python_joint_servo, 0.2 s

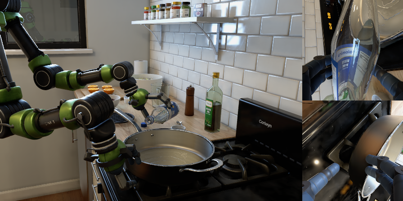R joints 52 6 104 7 -94 -103, 448 -506 97, 58 41 -71, 29 71 64, 46, tips 0 -32 145, 12 31 146, -12 30 147. L joints -37 29 75 -1 -79 -2, 664 -219 163, 72 -55 -42, -32 28 -91, 56, tips 0 37 145, 12 -35 146, -12 -36 146. Torso joints 755. Camera 243 -1172 485, 35 90 -25, 93 -35 1
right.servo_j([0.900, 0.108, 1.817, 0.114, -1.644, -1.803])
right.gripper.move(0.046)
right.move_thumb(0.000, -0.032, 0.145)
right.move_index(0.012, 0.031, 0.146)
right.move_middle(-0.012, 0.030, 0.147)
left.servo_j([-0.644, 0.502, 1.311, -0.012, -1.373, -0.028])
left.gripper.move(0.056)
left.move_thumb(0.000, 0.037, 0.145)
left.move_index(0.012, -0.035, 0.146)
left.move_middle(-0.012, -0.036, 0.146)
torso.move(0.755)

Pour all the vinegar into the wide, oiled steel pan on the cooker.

right.servo_j([0.895, 0.108, 1.816, 0.110, -1.643, -1.798])
right.gripper.move(0.050)
right.move_middle(-0.012, 0.037, 0.147)
left.servo_j([-0.694, 0.487, 1.334, -0.200, -1.352, -0.021])
left.gripper.move(0.041)
left.move_thumb(0.000, 0.006, 0.136)
left.move_index(0.012, -0.010, 0.140)
left.move_middle(-0.012, -0.010, 0.140)
